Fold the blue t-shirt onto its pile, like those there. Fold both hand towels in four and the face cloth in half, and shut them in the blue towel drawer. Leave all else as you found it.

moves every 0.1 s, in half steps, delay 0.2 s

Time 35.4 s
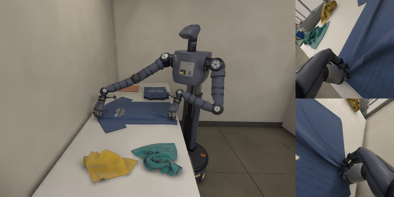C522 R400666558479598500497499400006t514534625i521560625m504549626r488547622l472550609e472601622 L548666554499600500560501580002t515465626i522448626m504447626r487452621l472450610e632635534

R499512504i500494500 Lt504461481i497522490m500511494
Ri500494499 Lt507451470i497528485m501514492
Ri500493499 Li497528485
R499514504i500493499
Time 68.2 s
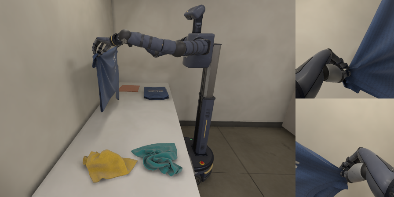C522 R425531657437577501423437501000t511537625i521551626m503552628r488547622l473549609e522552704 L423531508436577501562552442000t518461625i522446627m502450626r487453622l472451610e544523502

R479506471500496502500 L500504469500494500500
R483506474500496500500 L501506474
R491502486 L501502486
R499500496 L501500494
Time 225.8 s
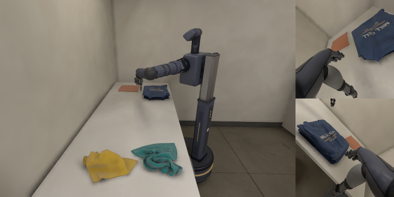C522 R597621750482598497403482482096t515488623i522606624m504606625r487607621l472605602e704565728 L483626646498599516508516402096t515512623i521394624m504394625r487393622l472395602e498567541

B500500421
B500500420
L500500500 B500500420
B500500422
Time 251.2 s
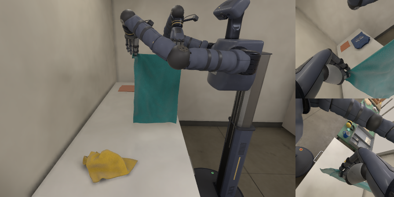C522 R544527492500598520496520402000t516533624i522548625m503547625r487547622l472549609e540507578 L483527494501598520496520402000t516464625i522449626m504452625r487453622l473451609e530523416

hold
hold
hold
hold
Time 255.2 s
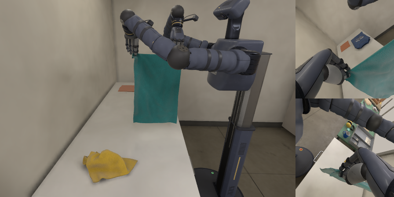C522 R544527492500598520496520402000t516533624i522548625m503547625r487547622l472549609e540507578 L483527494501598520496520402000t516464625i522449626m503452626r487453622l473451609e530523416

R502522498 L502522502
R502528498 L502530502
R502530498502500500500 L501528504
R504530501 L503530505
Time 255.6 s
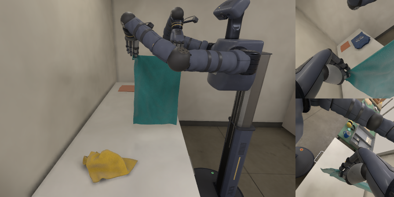C522 R544531492501598521496521402000t516533624i522548625m503547625r487547622l472549609e540510578 L483531495501598521496521402000t516464624i522449626m503452626r487453622l473451609e531526415

R506530501 L505530505
R506532501 L505532505502500500500
R506532501 L505532505
R504532501502500500500 L503532505
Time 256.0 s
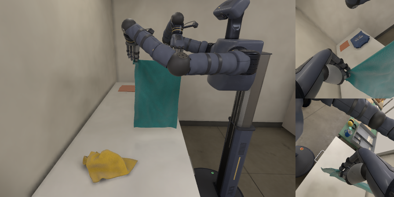C522 R545538492501598521496521402000t516533624i522548625m503547625r487547622l472549609e539513579 L484538496501598522496522402000t516464624i522449626m503452626r487453622l473451609e531530414

R504534501 L503532505
R502532500e501510506 L501532504502500500500e505514493
R502530502 L501532504
R503530507502500500500 L501528506
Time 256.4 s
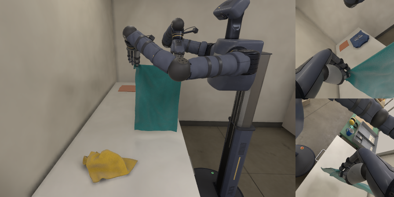C522 R546545492501597522496522403000t516533624i522548625m503547625r487547622l472549609e539516580 L484545497501597522496523403000t516464624i522449626m503452626r487453622l473451609e531534412

R503528509 L501528508502500500500
R501526516502500498500 L500526514
R501526522504500499500 L501526520504500501500
R502524529 L502524529
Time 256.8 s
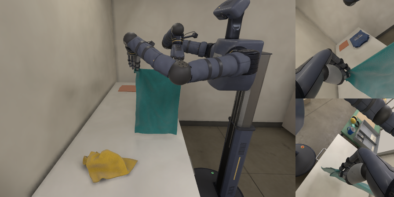C522 R546551494501597523496523403000t516533624i522548625m503547625r487547622l472549609e539520583 L484551499501597524496524403000t516464624i522449626m503452626r487453622l473451609e532538412

R503524533504500501500 L503524533504500501500
R502526537504500501500 L503526535504500501500
R502528539506500499500 L503528535504500499500
R502530539506500499500 L500528536506500499500
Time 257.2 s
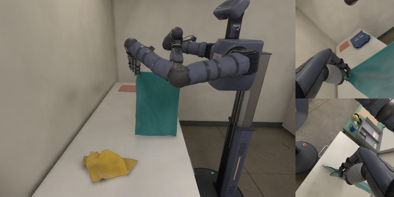C522 R546557501501597526496526404000t516533624i522548625m503547625r487547622l472549609e541523588 L485557505501596526496526404000t516463624i522449626m503452626r487453622l473451609e531542415

R502532539506500501500 L502534539506500501500
R503536543506500501500 L502536541506500501500
R503538547508500499500 L503538545508500499500e498522524
R504540551508500499500 L502538549508500499500
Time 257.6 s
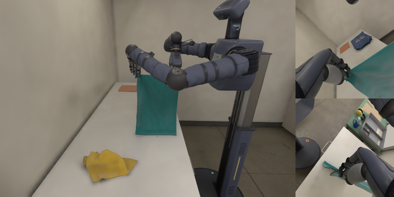C522 R546564510501595530496530405000t516533624i522548625m503547625r487547622l472549609e545527596 L485564514501595530496530405000t516463624i522449626m503452626r487453622l473451609e531547420

R502540551508500499500 L502540549508500501500
R502540551508500499500 L501540547508500501500
R502540549508500499500 L501540547508500499500
R504540549508500499500e533510536 L503540547508500499500
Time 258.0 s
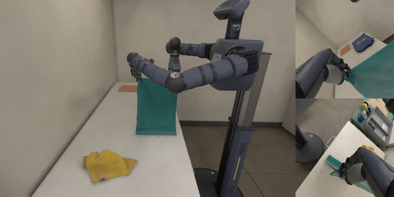C522 R547573521502593536497536407000t516533624i522548625m503547625r487547622l472549609e551532604 L486572525501593536496536407000t516463624i522449626m503452626r487453622l473451609e531553426

R502540549508500501500 L503540545508500501500
R505540547506500501500 L501540545508498501500
R505540547506500499500 L501540545506498501500
R503540545506500499500 L501540543506500501500
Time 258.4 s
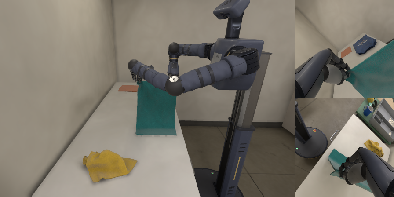C522 R548581532502591541497541409000t516533624i522548625m503547625r487547622l472549609e559535612 L486581535501591541496541409000t516463624i522449626m503452626r487453622l473451609e532559434

R501540543506500499500 L502540541506500501500
R502538541506500501500 L502538539504500499500
R502536539504500501500 L502536537504500499500
R503534535504500501500 L503536535504500501500
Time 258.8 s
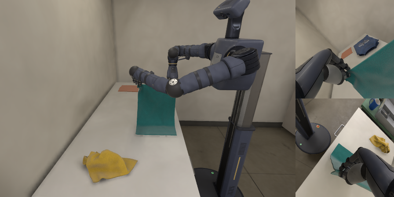C522 R548590541502589545497545411000t516533624i522548625m503547625r487547622l472549609e566538617 L486590544502589545496545411000t516463624i522448626m503452626r487453622l473451609e534563443

R503534533504500501500 L501534533504500501500e504504529
R501534531504500501500 L501532531504500501500e500496526
R502532527504500499500 L500530526e502496527
R502528525 L500528526504500501500e506498529
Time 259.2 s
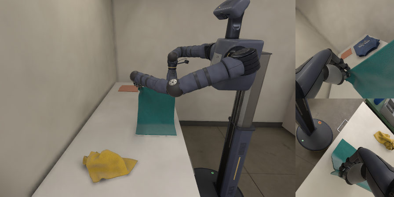C522 R548598549502588547497547412000t516533624i522548625m503547625r487547622l472549609e573541621 L487597551502588547496547412000t516463624i522448626m503452626r487453622l473451609e535565450

R502528525502500500500 L500528524e506498529
R503526523502500500500 L501526522502498500500e504496527
R503524521502500500500 L501524520e504494527
R501524518502500500500 L501524516502500500500e504496529
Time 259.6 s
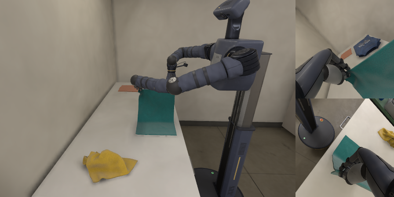C522 R548604554502587549497549413000t516533624i522548625m503547625r487547622l472549609e577542624 L487603557502587549497549413000t516463624i522448626m503452626r487453622l473451609e536564456

R501524516502500500500 L501522516
R502520514502500500500 L500520514502500500500
R502516512 L500518512
R501510508 L501510508
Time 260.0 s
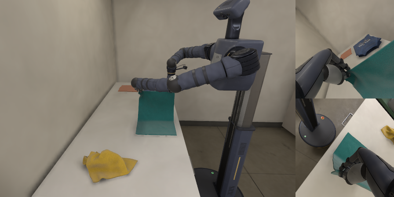C522 R549609558502587550497550413000t516533624i522548625m503547625r487547622l472549609e580543625 L487608561502587550496550414000t516463624i522448626m503452626r487453622l473451609e538564463

hold
hold
hold
hold
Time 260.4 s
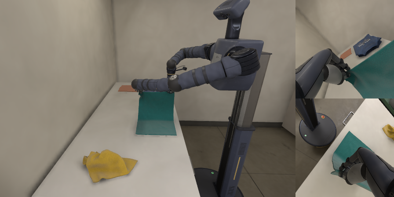C522 R549610559502587550497550413000t516533624i522548625m503547625r487547622l472549609e581543625 L487610562502586550496550414000t516463624i522448626m503452626r487453622l473451609e539564465

hold
L500500500
hold
hold
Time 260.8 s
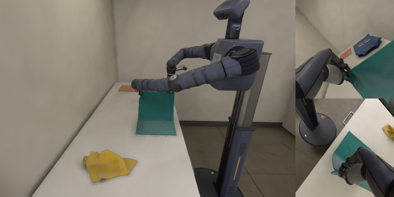C522 R549610559502587550497550413000t516533624i522548625m503547625r487547622l472549609e581543625 L487610562501587550496550414000t516463624i522448626m503452626r487453622l473451609e539564465

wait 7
R502502488 L500502488e493498483
R501504478 L504506476e487504466
R501506470502502502500 L503508468e486506457
R501508466 L501510466
